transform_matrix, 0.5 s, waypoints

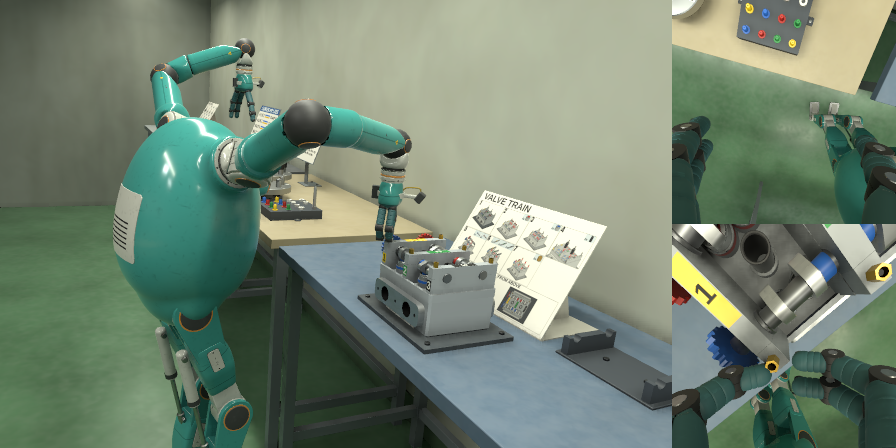R 271 -473 1034, 0 0 -100, -78 -62 0, 16, tips 0 -19 131, 12 14 130, -12 14 130. L 335 432 1256, 1 0 -100, 0 -100 0, 126, tips 0 75 145, 12 -74 147, -12 -74 147. Base. Camera -638 -1468 1400, 58 77 -24, 81 -59 7
right matrix: 0.621 -0.784 0.004 0.271 -0.784 -0.621 0.001 -0.473 0.002 -0.004 -1.000 1.034; gripper: 0.016; thumb: 0.000 -0.019 0.131; index: 0.012 0.014 0.130; middle: -0.012 0.014 0.130
left matrix: 1.000 0.001 0.006 0.335 0.001 -1.000 -0.004 0.432 0.006 0.004 -1.000 1.256; gripper: 0.126; thumb: 0.000 0.075 0.145; index: 0.012 -0.074 0.147; middle: -0.012 -0.074 0.147
base: 0.000 0.000 0.000

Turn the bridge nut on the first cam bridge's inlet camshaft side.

right matrix: 0.617 -0.787 0.002 0.299 -0.787 -0.617 -0.003 -0.470 0.004 0.000 -1.000 1.033; gripper: 0.013; thumb: 0.000 -0.016 0.129; index: 0.012 0.015 0.131; middle: -0.012 0.015 0.130
left matrix: 1.000 0.001 0.003 0.337 0.001 -1.000 -0.002 0.430 0.003 0.002 -1.000 1.255
